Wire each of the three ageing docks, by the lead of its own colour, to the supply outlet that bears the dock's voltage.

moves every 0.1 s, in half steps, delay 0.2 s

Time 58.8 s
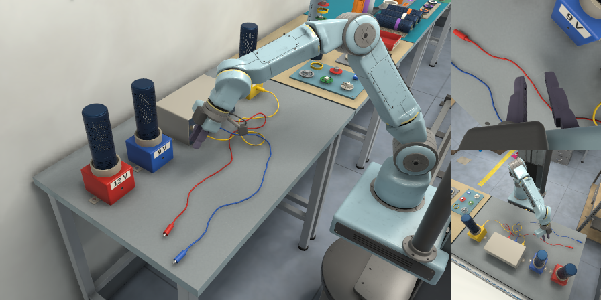C538 R481661458454587481463501593023e579597495

R483506435499462502500
R483510435499462502500e454544495
R485516435499462502500
R485522437499462502500
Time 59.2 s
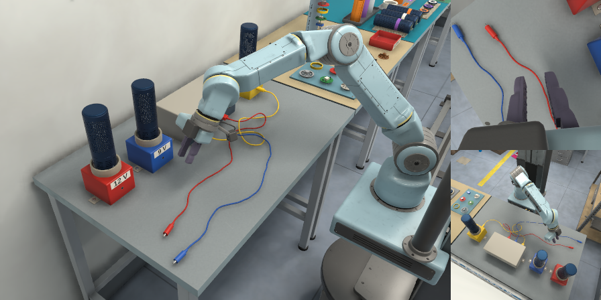C538 R477661443461586468438501578023e570605494

R487528436498462499500
R488536440498462499500
R491544445499468502500
R491550450499478502500
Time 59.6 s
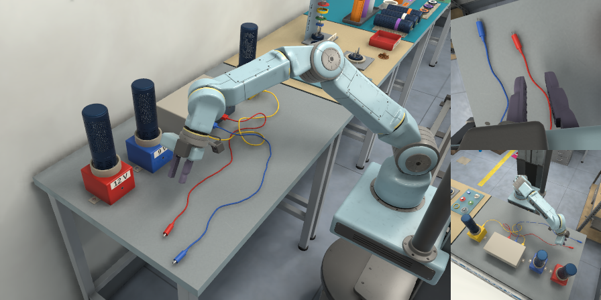C538 R474666429472586458418501557023e559616490

R493548460500488500500
R494534476
R498518487499498502500
hold
